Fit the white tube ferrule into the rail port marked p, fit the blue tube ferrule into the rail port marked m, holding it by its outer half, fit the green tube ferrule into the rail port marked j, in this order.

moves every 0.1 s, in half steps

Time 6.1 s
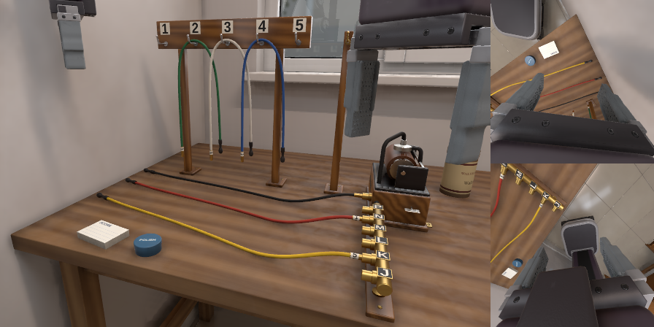C518 R538521322500600500549500413094e520407286 L425507401500600500451499587094e432390365

R499498498 L499498498500500500460
R506498492 L509506501504500501460
R518498484 L526518509509498501460
R533500477 L548532519517496501466
R542500472 L568546529525494499500
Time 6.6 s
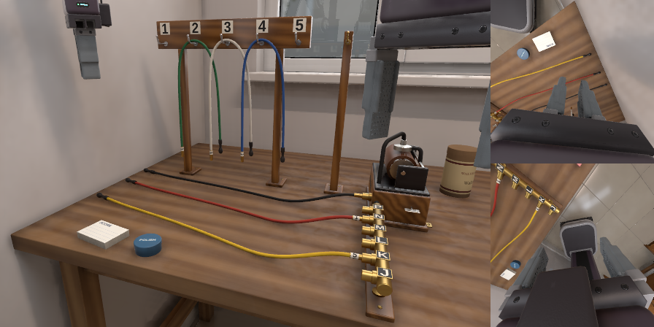C518 R544521318500600500549500413094e523407285 L433513405499600509449491586024e436392367

R551498468 L575552533528492496500
R556498464 L572550536530490495500
R557498459 L568550536529488493500
R562498456 L569548535530486489500
R562498456 L572544536531486484500
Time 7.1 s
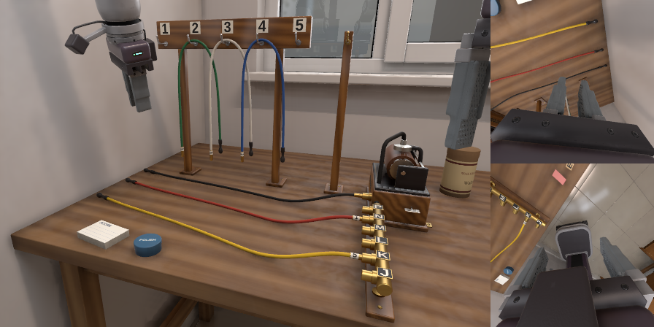C518 R560521309500600501549501413094e532407278 L452527415502594534439474575024e447405373

R555498462 L565542534530484480500
R547498469 L556540533529484478500
R536498474 L549538531529484478500
R524498482 L545534530526484477500
R512498490 L540530527524482476500
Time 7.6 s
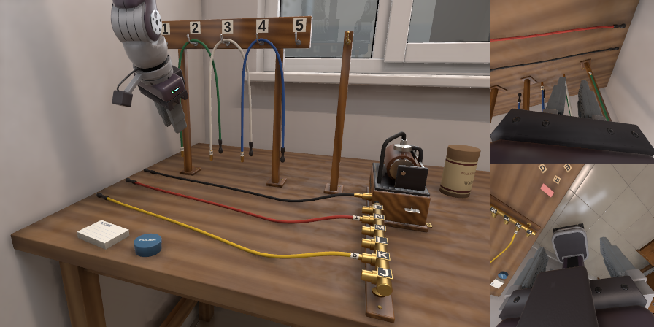C518 R570521303500600500549500413094e538409274 L466538425512581557424471557024e456421377

L535528527523482474500
L533526525523484474500
L529522525521484473500
L524520524521484473500
L520520523521484473500
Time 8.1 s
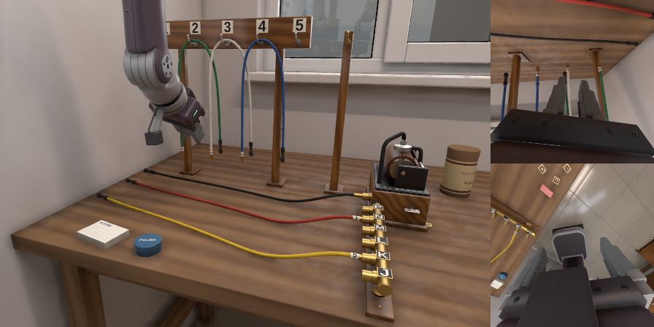C518 R570521303500600500549500413094e539409273 L474545432519565574410481539024e460438379

L517518520518486471500
Re501502504 L514514519518486471500e491564459
L509510516515488474500
L505504511512492479500
L502504508510494484500
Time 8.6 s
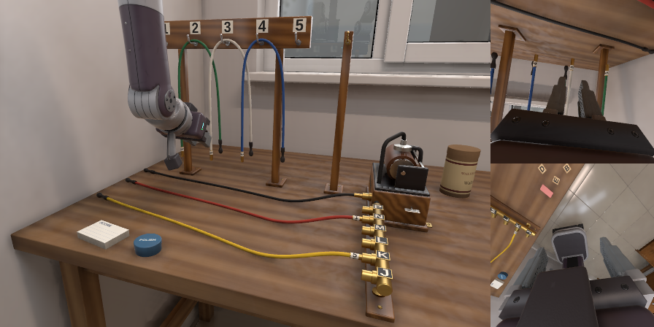C518 R570521303500600500549500413094e539409273 L477549437523549584404498528024e459452374

L501502504505496490500
L501500502
hold
hold
L499496496
hold
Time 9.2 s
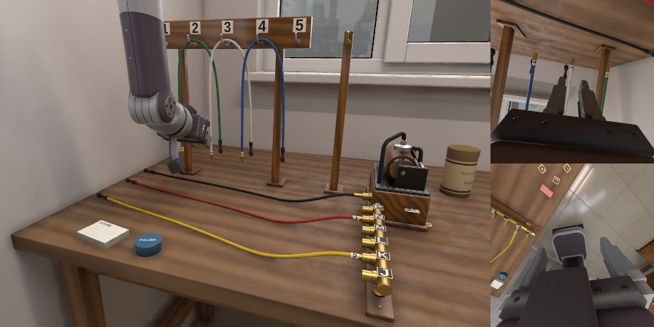C518 R570521303500600500549500413094e539409274 L477550438524547585404500527024e459455373

R499498496 L499496496
R498498494 L499494496
hold
hold
L499498496
hold
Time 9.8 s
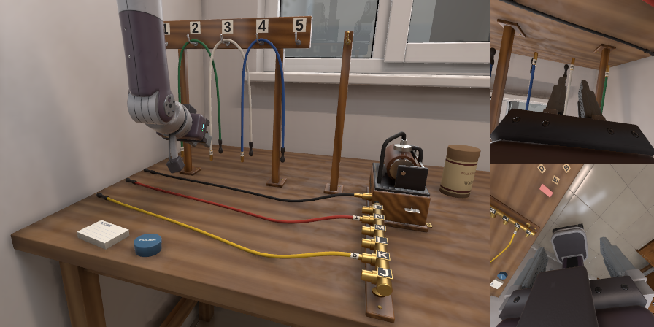C518 R570521302500600500549500413094e539409273 L477549437524547585404500527024e459454373

L501500502
L507508517
L511516530
L514522540
L516522543
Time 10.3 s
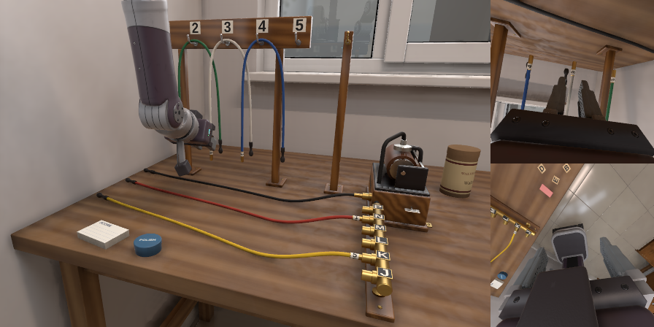C518 R570521302500600500549500413094e539409273 L480554445524547585404500527024e460460374

L512518538
L509514529
L505508517
L503504510
hold
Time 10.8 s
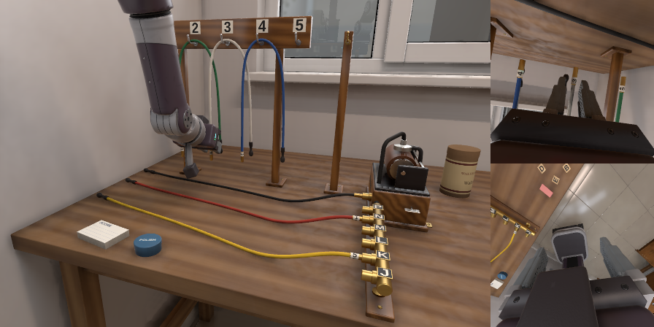C518 R570521302500600500549500413094e539408273 L482557452524547585404500527024e460466375

hold
hold
hold
L499498498502500499476
hold
hold
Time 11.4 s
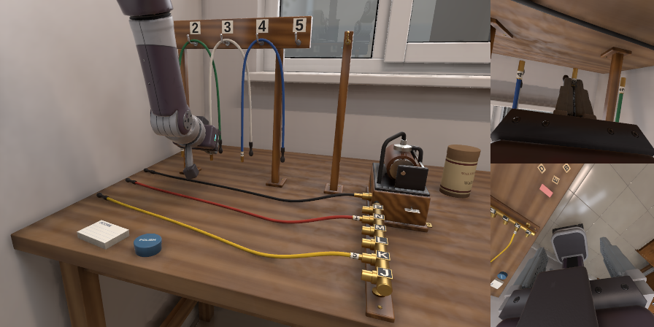C518 R570521302500600500549500413094e539409273 L482557452524547585404500527007e460467375

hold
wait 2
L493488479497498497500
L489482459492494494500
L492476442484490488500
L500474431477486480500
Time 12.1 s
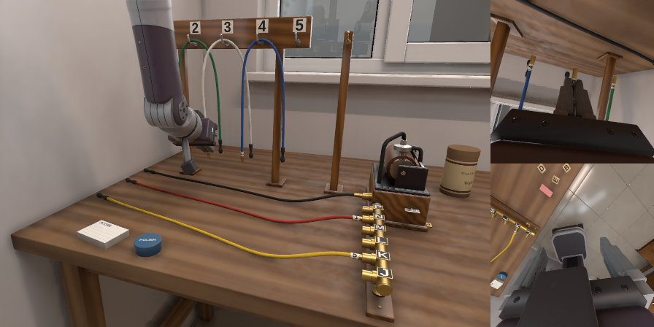C518 R570521302500600500549500413094e539409273 L480554442523552582403509521007e461459375

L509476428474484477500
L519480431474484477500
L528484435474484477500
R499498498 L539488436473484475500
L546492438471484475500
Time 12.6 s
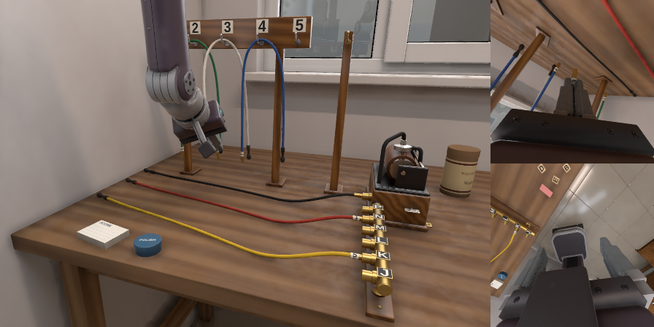C518 R570521302500600500549500413094e539409273 L488550425525566571406534501007e467445371

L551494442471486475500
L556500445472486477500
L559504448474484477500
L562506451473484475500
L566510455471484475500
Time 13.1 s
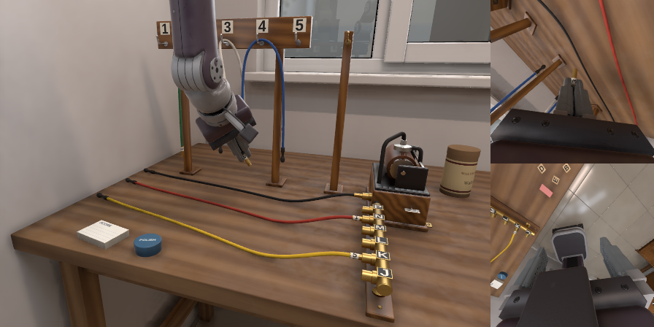C518 R570521302500600500549500413094e539409273 L504551412531575558417552477007e477439366

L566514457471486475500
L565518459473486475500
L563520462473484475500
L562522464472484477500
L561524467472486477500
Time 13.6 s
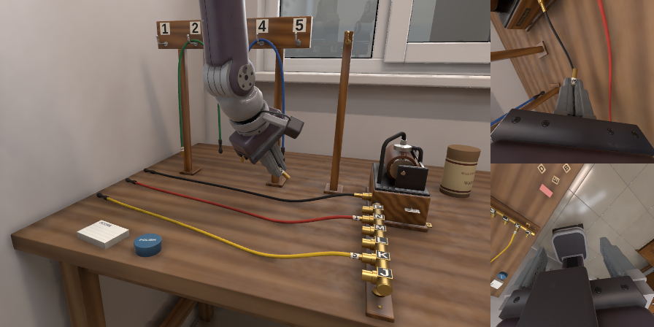C518 R570521302500600500549500413094e539408273 L522557403540580544435559452007e485443362

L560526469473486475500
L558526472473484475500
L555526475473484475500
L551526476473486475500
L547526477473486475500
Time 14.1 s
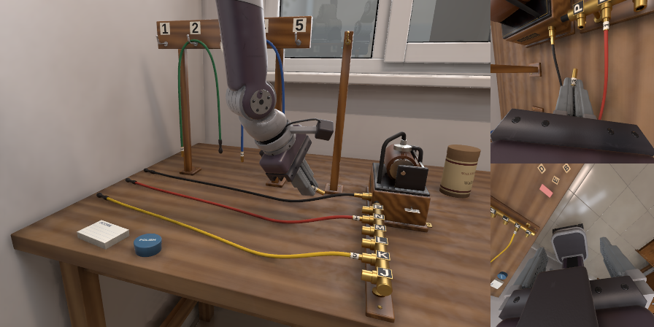C518 R570521302500600500549500413094e539408273 L537564397553579531458557429007e490452362

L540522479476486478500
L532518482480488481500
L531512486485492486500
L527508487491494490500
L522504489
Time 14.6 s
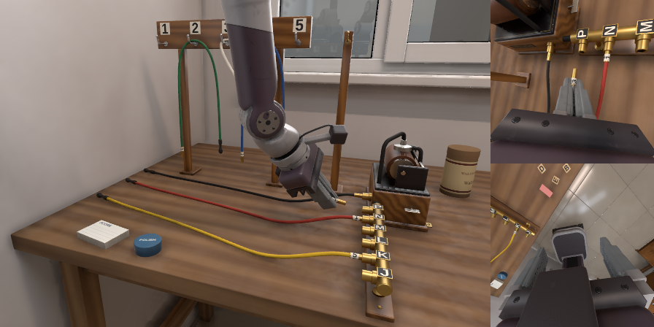C518 R570521302500600500549500413094e539408273 L546569393561575525472550418007e492460361

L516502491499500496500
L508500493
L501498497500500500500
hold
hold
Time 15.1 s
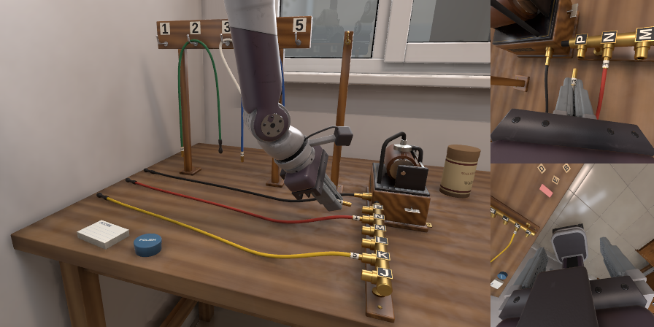C518 R570521302500600500549500413094e539408273 L548569392562575525472550418007e493461360

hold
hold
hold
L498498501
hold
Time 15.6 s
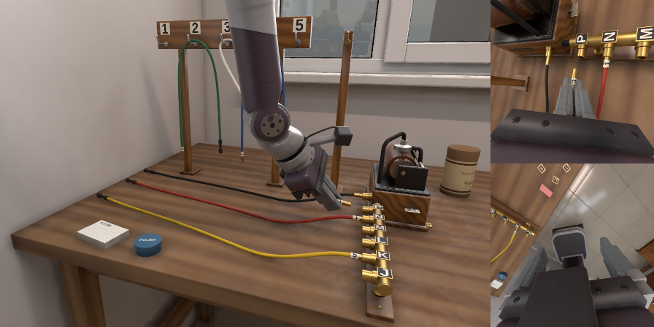C518 R570521302500600500549500413094e539408273 L548569393562575525472550418007e493461361

hold
hold
hold
hold
hold
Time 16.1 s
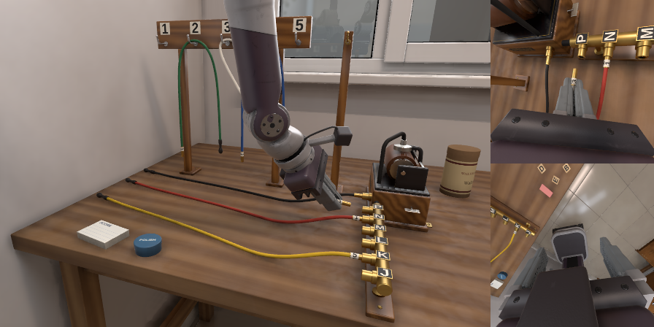C518 R570521302500600500549500413094e539408273 L547569393562575525472550418007e493461361

hold
hold
hold
hold
hold
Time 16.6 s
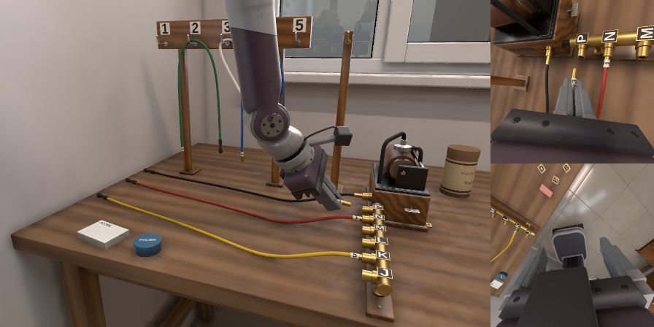C518 R570521302500600500549500413094e539408273 L547569393562575525472550418007e493461361

hold
hold
hold
hold
hold
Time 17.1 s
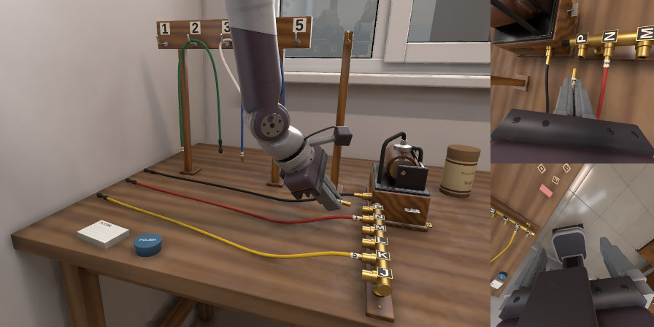C518 R570521302500600500549500413094e539408273 L547569393562575525472550418007e493461361

hold
hold
hold
hold
L503502495497504490500
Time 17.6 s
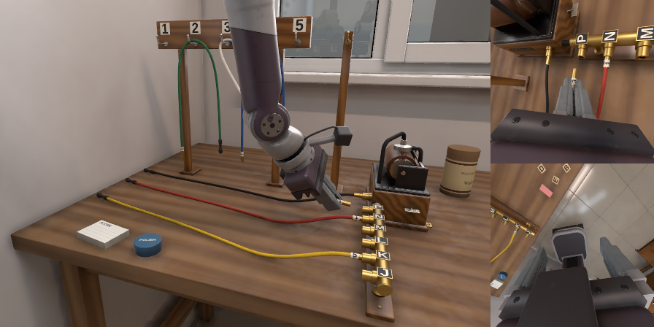C518 R570521302500600500549500413094e539408273 L548569393562574524472550418007e493461361

L506506492495510483500
L511506488493512479500
L515504489493512479500
L514502491495508485500
L511500495497506490500
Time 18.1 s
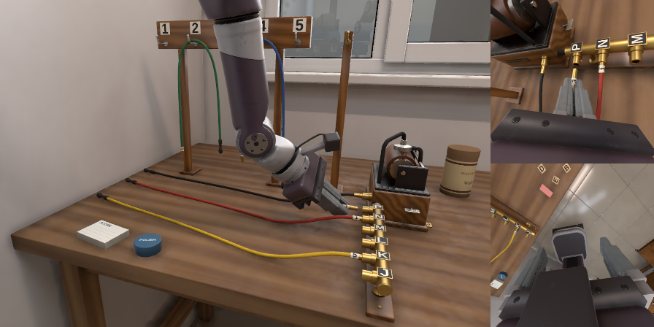C518 R570521302500600500549500413094e539408273 L551571391575564515473551418007e490469363

hold
hold
hold
hold
hold
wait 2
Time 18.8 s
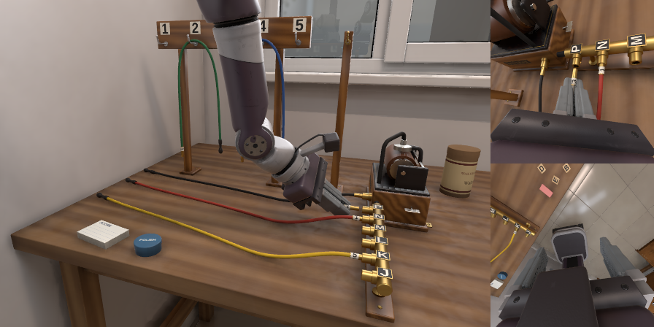C518 R570521302500600500549500413094e539408273 L551571391576564514472551418007e490470363

hold
L503498495
L506498494501498502500
L507498496
L505498496
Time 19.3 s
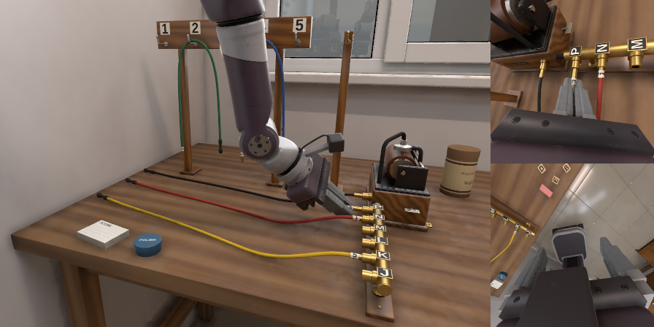C518 R570521302500600500549500413094e539408273 L553572390575564514472550418007e491470362

hold
L502500499
L501498497
L501494496
L505496494
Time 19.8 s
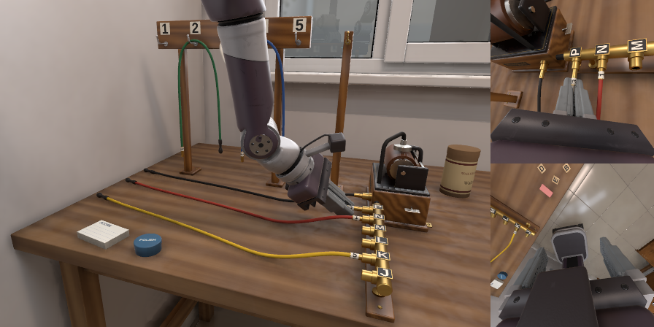C518 R570521302500600500549500413094e539409273 L553571390575565515472550418007e491470362

L507498496
L505498496
hold
hold
hold
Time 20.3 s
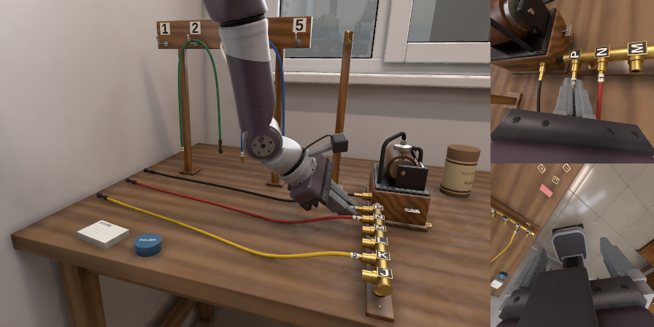C518 R570521302500600500549500413094e539408273 L554572390575564514472550418007e491470362

L505498496
L509496495
L512496492
L514494491
L512496492
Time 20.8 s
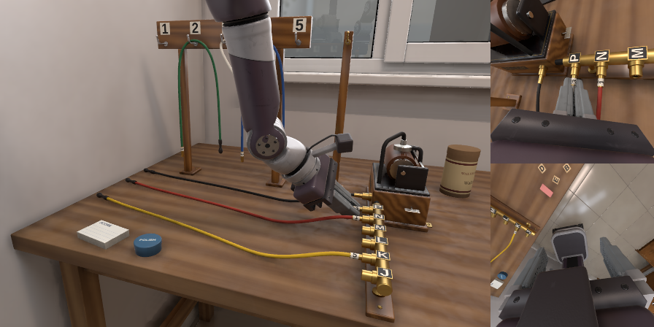C518 R570521302500600500549500413094e539409273 L556571389575565515472550418007e492470361

L509498495
hold
L508500498
L507498496
hold
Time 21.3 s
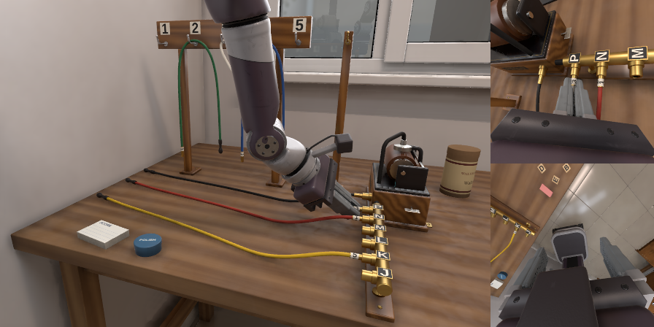C518 R570521302500600500549500413094e539409273 L556572389575565515473550418007e492471361

L503498497
L499498498
hold
hold
hold
L499498498500500500518
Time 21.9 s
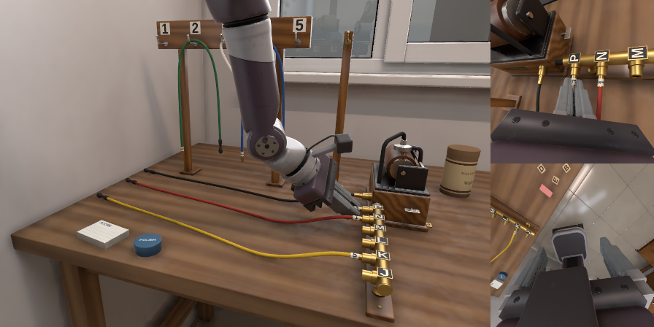C518 R570521302500600500549500413094e539408273 L556572389575565514472550418007e492471361

hold
hold
hold
hold
hold
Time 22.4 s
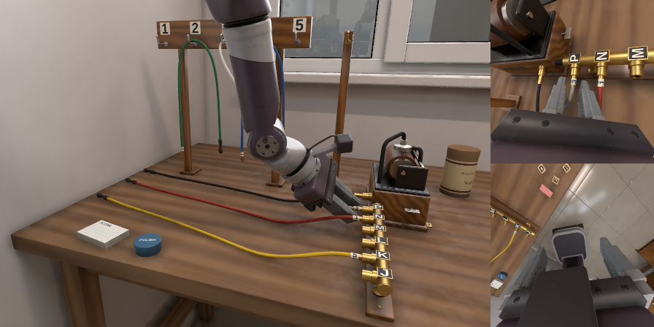C518 R570521302500600500549500413094e539408273 L556572389575565514472550418025e492471361

L496490495
L491480490
L485470484503502501500
L476460482506504505500
L469456482513508509500
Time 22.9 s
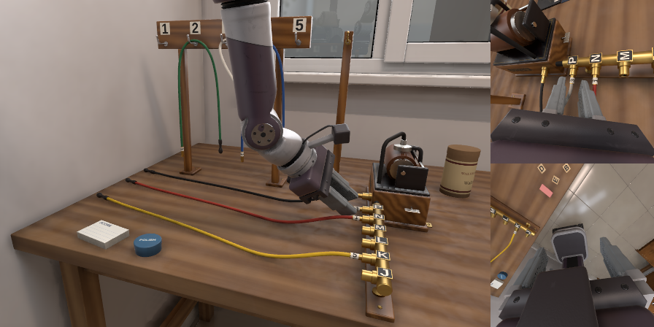C518 R570521302500600500549500413094e539408273 L552566387574565515471552420025e493462362

L465456488522510516500
L460460492527514521500
L458462494529514520500
L456466499529514520500
L453470502527514521500
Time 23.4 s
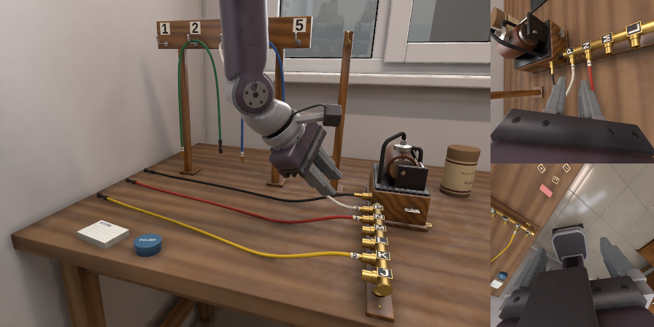C518 R570521302500600500549500413094e539408273 L542555385565572524453562438025e492446359

L449472505527514521500
L449474510529514520500
L446476515530514522500
L445478517530514522500
L446478521529514520500
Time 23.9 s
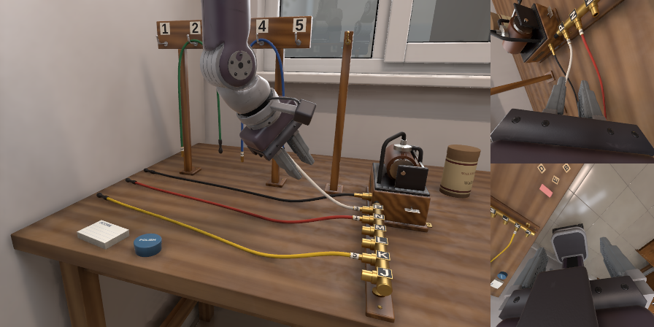C518 R570521302500600500549500413094e539408273 L528549388554576536434565462025e488436358

L445480525529514520500
L446484527529514520500
L445486532530514522500
L446486536530512522500
L449488539529512520500
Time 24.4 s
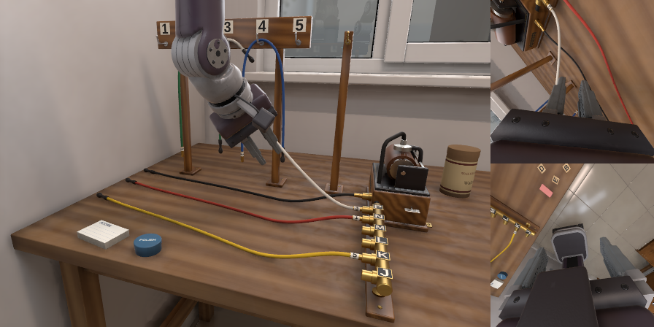C518 R570521302500600500549500413094e539409273 L513545396545574549419557489025e482433360

L452490542531514520500
L453494544531514520500
L457496545529512520500
L462496547529512520500
L466498552532512522500
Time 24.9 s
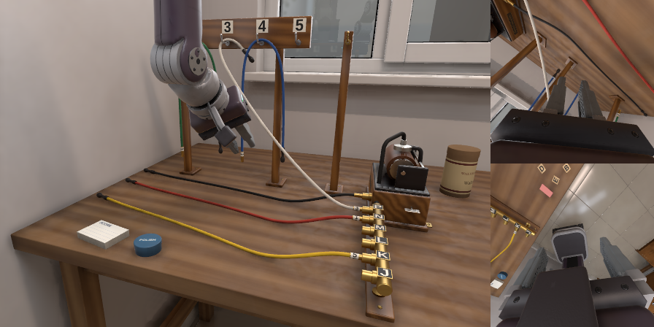C518 R570521302500600500549500413094e539408273 L502543408539567563409540513025e475436365

L470502553532512522500
L477504553529514520500
L484506555529514520500
L488510556529512520500
L494514556529512520500
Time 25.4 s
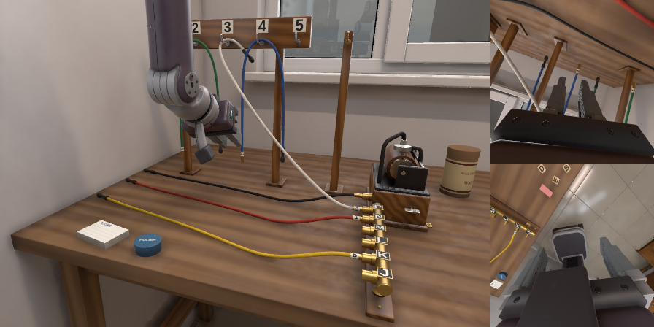C518 R570521302500600500549500413094e539408273 L496546423535555575407516532025e470445369

L504514553526512517500
L509516550521510512500
L511516543513506509500
Re501502504 L510514532e497534499
L508508520
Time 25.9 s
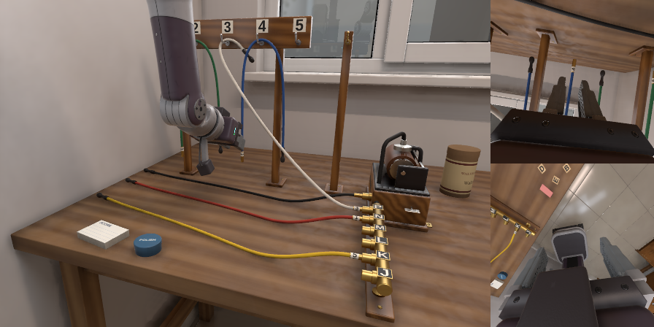C518 R570521302500600500549500413094e539408273 L498551437536547581409500541025e469457371

L504502507
hold
hold
hold
hold
L508506512
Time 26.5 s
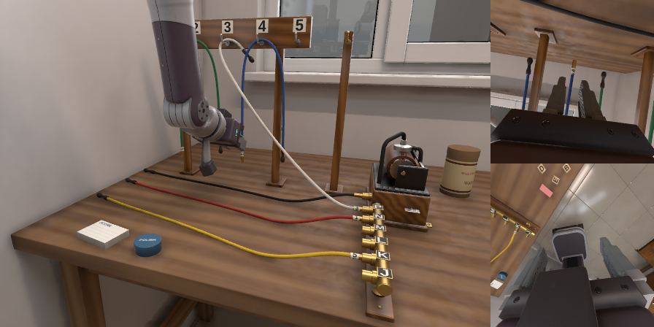C518 R570521302500600500549500413094e539408273 L498552438536547581409500540025e469458371

L515516527
L516518531
L513516527
L510510518
L505506511
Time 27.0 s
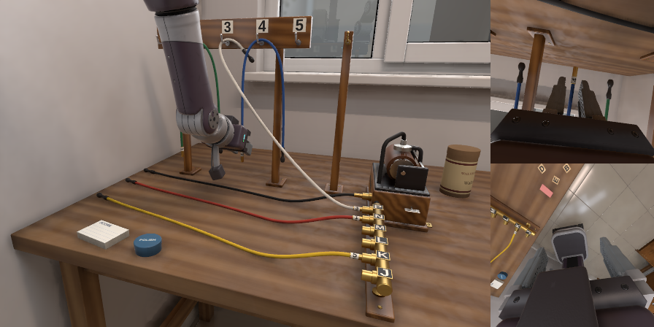C518 R570521302500600500549500413094e539408273 L502556446536547581409500540025e469466372

hold
L500498500
hold
hold
L499498496500500500475
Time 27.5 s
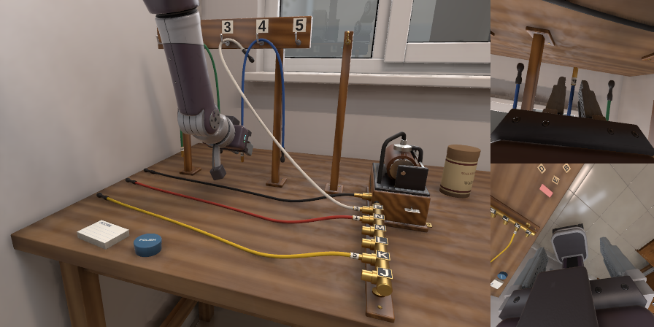C518 R570521302500600500549500413094e539408273 L502557446536547581409500540020e469467372

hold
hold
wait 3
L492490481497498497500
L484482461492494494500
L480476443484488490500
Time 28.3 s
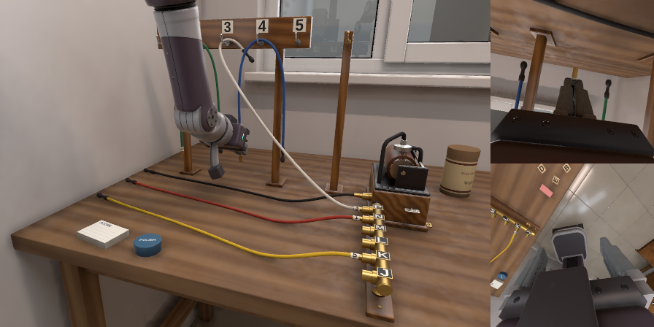C518 R570521302500600500549500413094e539408273 L501555442535549580408503539007e469462372

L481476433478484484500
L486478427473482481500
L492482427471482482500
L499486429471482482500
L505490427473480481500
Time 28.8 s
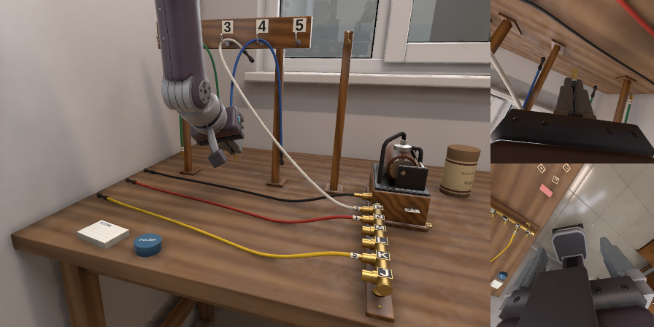C518 R570521302500600500549500413094e539408273 L498550424532561572405526520007e472447368

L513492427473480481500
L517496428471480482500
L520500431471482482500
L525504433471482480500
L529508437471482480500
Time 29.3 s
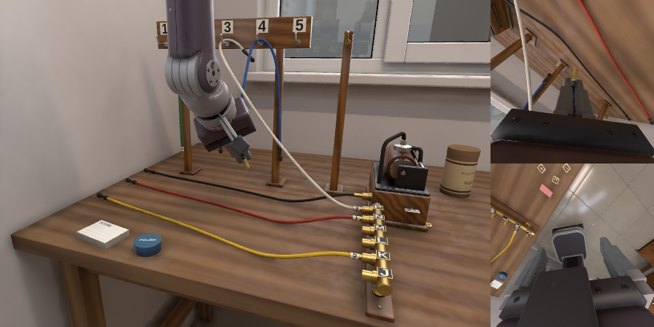C518 R570521302500600500549500413094e539408273 L503550406532573561411544494007e479439362

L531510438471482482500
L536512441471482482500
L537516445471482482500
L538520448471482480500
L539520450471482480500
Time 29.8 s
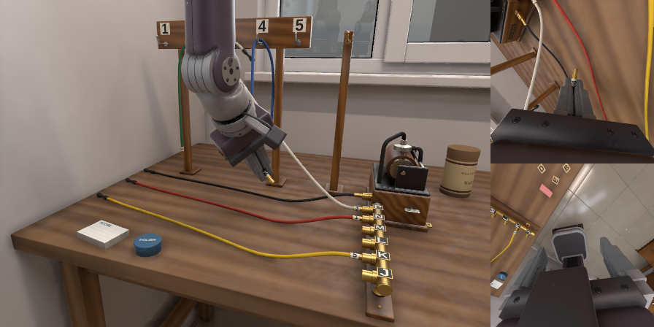C518 R570521302500600500549500413094e539408273 L513554391536581547423554466007e485439356

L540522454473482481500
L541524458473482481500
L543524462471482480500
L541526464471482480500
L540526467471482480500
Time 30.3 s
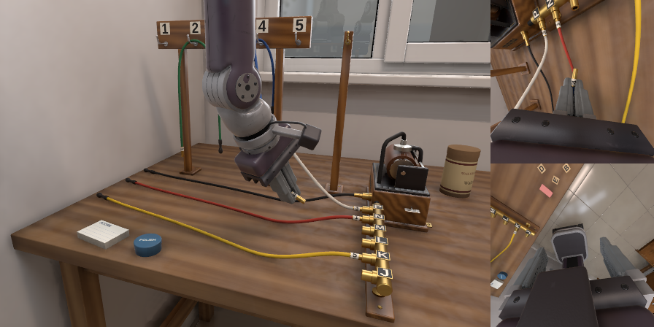C518 R570521302500600500549500413094e539408273 L525561381544584532442554439007e490445353

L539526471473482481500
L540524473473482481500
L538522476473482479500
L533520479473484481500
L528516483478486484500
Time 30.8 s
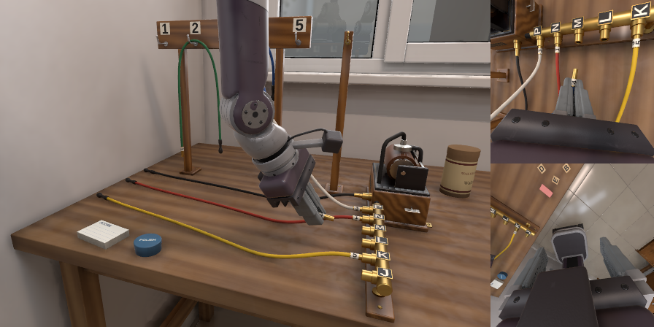C518 R570521302500600500549500413094e539408273 L536568374554582520463545419007e493453354

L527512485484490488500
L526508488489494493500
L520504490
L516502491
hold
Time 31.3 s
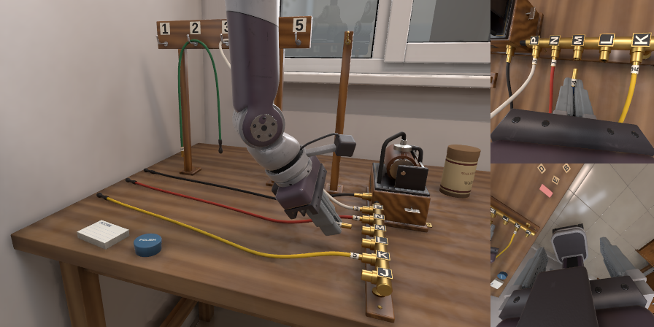C518 R570521302500600500549500413094e539408273 L542571371558580516470539413007e496457352

hold
hold
hold
L508500498
L516502497501498497500
